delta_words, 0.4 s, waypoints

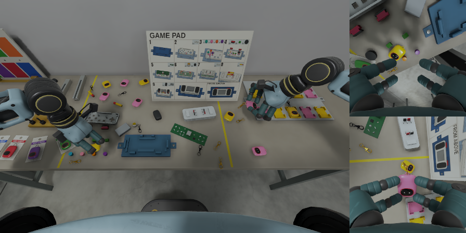R 279 445 342, -39 90 18, 8 -17 98, 22, tips 19 -20 108, 19 19 107, -19 17 106, -19 -18 107. L -286 475 201, 3 99 -12, 88 -8 -47, 38, tips 19 27 112, 19 -27 111, -19 -27 111, -19 27 112. Base. Head 0 56. Camera 1322, 0 83 56, 100 0 0

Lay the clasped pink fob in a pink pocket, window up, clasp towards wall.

R right 136 down 1 away 27 tipnear 17 cw 38 tipright 5 close 15t500508495i500484485m500488493r500514489 L left 19 down 29 near 1 tipaway 2 tipleft 4 close 1t500500500i500499500m500500500r500501500 B500500500 E500500
